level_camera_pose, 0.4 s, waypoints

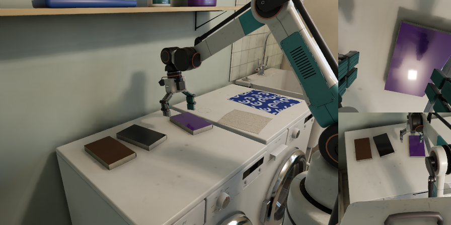R 42 430 1013, 13 97 -20, 83 0 55, 120. Camera 495, -1 39 92, 100 1 0
R510608503513597480583500555120

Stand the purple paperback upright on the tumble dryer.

R517610513513597480584500555120
